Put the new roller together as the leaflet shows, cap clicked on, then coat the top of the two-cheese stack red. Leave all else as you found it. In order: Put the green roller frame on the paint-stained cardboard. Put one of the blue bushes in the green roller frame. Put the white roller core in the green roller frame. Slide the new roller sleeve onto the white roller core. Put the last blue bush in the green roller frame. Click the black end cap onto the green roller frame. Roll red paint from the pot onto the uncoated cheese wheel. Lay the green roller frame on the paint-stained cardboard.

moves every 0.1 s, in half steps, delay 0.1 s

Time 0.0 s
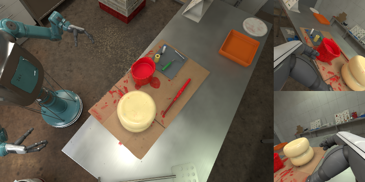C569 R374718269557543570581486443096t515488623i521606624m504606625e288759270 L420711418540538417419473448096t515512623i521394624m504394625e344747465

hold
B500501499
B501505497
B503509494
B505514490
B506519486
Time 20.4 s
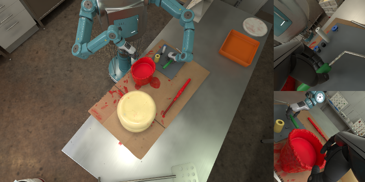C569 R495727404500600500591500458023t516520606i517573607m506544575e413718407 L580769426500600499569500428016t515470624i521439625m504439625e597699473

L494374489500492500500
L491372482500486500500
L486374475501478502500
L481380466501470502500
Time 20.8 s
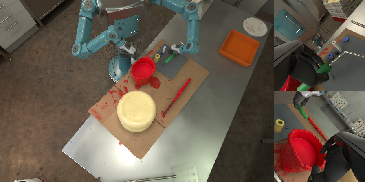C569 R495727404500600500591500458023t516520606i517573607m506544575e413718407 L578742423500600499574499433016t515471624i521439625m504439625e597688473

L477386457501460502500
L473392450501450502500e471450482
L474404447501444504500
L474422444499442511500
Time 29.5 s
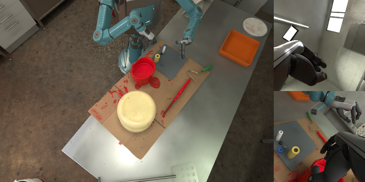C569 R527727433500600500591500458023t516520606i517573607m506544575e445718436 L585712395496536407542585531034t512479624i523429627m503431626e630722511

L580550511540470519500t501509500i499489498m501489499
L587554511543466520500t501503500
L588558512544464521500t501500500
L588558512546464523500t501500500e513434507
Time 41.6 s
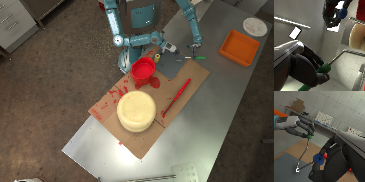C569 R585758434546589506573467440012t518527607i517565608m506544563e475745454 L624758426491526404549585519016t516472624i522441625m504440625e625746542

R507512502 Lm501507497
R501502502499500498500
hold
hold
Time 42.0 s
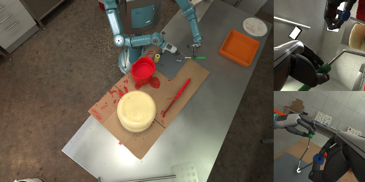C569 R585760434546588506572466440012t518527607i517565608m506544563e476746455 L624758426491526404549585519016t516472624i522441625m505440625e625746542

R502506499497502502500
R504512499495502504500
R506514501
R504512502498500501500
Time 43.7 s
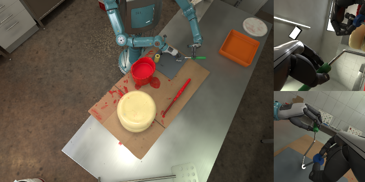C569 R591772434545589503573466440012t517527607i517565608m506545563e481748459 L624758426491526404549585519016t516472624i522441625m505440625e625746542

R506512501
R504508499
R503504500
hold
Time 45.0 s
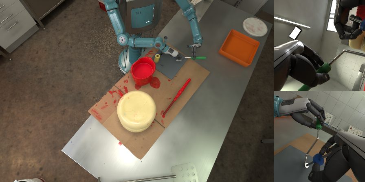C569 R592774435545589503572466440016t517525607i517568608m506545563e482748460 L624758426491526404549585519016t516472624i522441625m505440625e625746542

Ri499505500m500498507
Rm500498507
Rm500500506
Rm500501504
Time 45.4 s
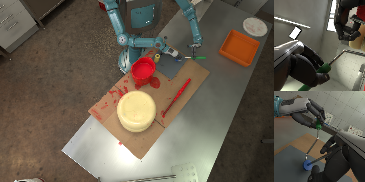C569 R592774435545589503572466440022t516520607i516573608m506543570e482748460 L624758426491526404549585519016t516472624i522441625m505440625e625746542

Rm500501503
R492498493
R480494480
R463486473503502500500
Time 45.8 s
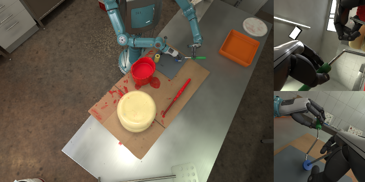C569 R591773434545589503572466440023t516520607i516573608m506544574e480748459 L624758426491526404549585519016t516472624i522441625m505440625e625746542

R448480472508506501500
R434474490518512501500e445504485
R422470520530520502500
R425466553535524503500
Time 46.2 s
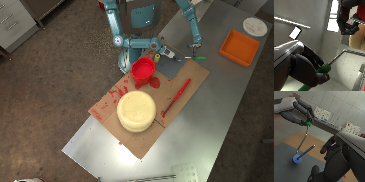C569 R579769430545589508568472433023t516520607i516573608m506544574e469749457 L624758426491526404549585519016t516472624i522441625m505440625e625746542

R439466581537526502500
R457472594535524503500
R472476598531522504500
R485490578524516502500
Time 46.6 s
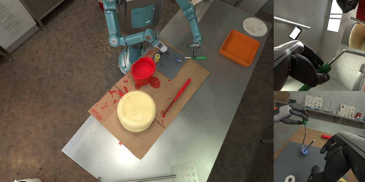C569 R568762448546586522555492417023t516520607i516573608m506544574e466756464 L624758426491526404549585519016t516472624i522441625m505440625e625746542

R494512548514508502500e503514523
R499522521507502502500
hold
hold
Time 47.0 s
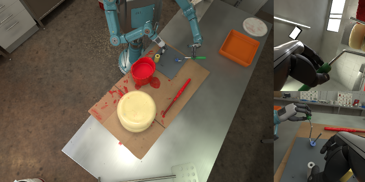C569 R566764457547584527550500414023t516520607i516573608m506544574e466759468 L624758426491526404549585519016t516472624i522441625m505440625e625746542

hold
R505518504t500501500i500499500
R512536509
R516542511
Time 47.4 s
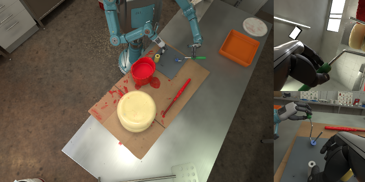C569 R567767457547584528551500414022t516521607i516573608m506544574e466760469 L624758426491526404549585519016t516472624i522441625m505440625e625746542

R515534509
R511528507
R508522504
R505512504
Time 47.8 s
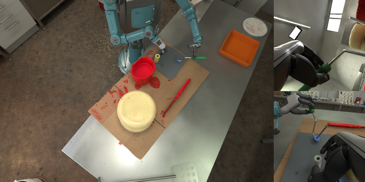C569 R570773459547584528551500414022t516521607i517572608m506544574e466761472 L624758426491526404549585519016t516472624i522441625m505440625e625746542

R501504502
hold
hold
Rt501505500i501495500
hold
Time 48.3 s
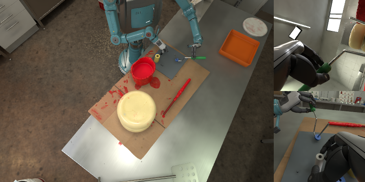C569 R570774459547584527551500414021t516521607i517572608m506544574e466761472 L624758426491526404549585519016t516472624i522441625m505440625e625746542

Ri501495500
Ri500495500
Rt500502500i500495500
Rt500502500i500495500
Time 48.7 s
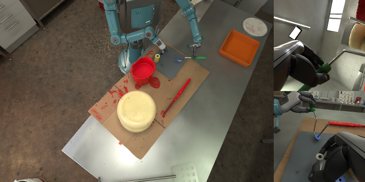C569 R570774459547584527551500414013t517526607i517565608m506544574e466761472 L624758426491526404549585519016t516472624i522441625m505440625e625746542

Rt500503500i501495500
Rt501504500i501495500
Ri501494500
Rt500500499i500498499
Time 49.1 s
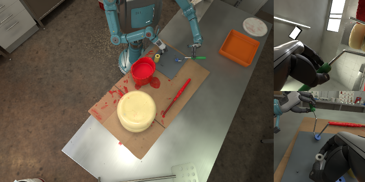C569 R570774459547584527551500414007t518529607i518560609m506544574e466761472 L624758426491526404549585519016t516472624i522441625m505440625e625746542

Rt500502497i501497497m500500498
Rt500506496i501495496m500500497
R500490500t500505498m500500497
R500472500t500505498i501493497m500500497
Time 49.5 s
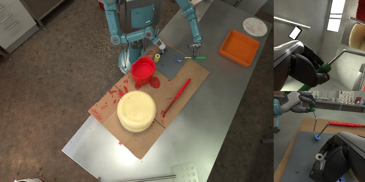C569 R570774459547584527551500414006t518530606i519560608m506544572e467761472 L624758426491526404549585519016t516472624i522441625m505440625e625746542

R502456493502504496500m500500497
R505446481503510490500m500500497
R510438461505518481500e509494493
R516432442509528470500m500500497e508496494
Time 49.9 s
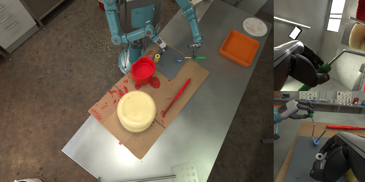C569 R571765456552581526546499411006t518531607i518561609m506544568e469760470 L624758426491526404549585519016t516472624i522441625m505440625e625746542

R517428428512536463500e506492485
R518426425512538460500m500500497e506486478
R517434431510534464500e508484478
R516446442509528470500m500501498e510484480
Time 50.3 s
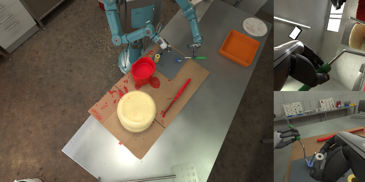C569 R576749441577562516523498403006t518531607i518561609m506544565e471757466 L624758426491526404549585519016t516472624i522441625m505440625e625746542

R518472461506520478500e507488487
R518504481501510489500e507498499
R515520496500504497500e505504509
Re502504506
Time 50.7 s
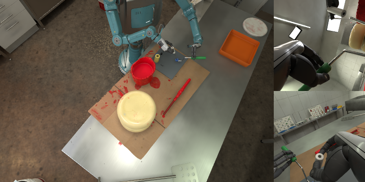C569 R579745434585552509511499401006t518531607i518561609m506545563e472756465 L624758426491526404549585519016t516472624i522441625m505440625e625746542

hold
hold
R500500500
R500502500
R503508500499500498500
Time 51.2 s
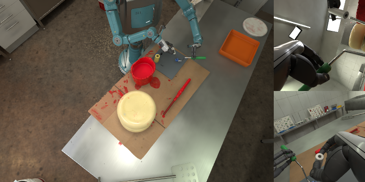C569 R580746434585552508510499401006t518531607i518561609m506545563e472756466 L624758426491526404549585519016t516472624i522441625m505440625e625746542

R504514499498502497500
R504514499
R504510499499500498500
R504508499
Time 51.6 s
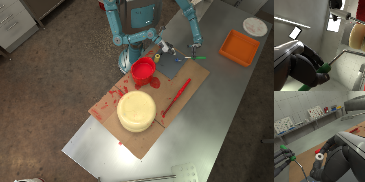C569 R581748434586550507509498400006t518531607i518561609m506545563e472757467 L624758426491526404549585519016t516472624i522441625m505440625e625746542

R504508499 Lt501477492i498513495
R504508502
R504508502
hold
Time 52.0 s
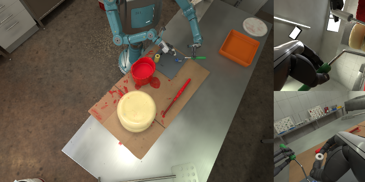C569 R582750434586550507510498401006t518531607i518561609m506545563e473758468 L624758426491526404549585519016t516472624i520441625m505440625e625746542

hold
hold
R506512501
R511526501
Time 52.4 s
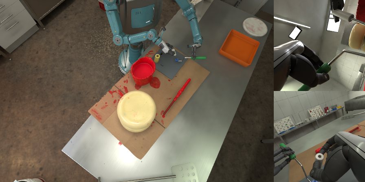C569 R582751434586550507510497401006t518531607i518561609m506545563e473758468 L624758426491526404549585519016t516471624i520441625m505440625e625746542

R520542502
R527552502
R530560502e516506518
R528560503e515504516
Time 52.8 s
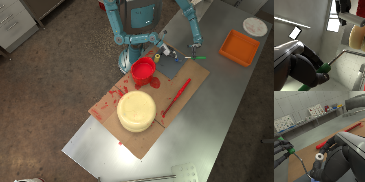C569 R587761434586550507510498401006t518531607i518561609m506545563e475759472 L624758426491526404549585519016t516471624i520441625m505440625e625746542

R522544503e512500509
R514530502e507498499
R507518499e502496493
R506512501e501496492
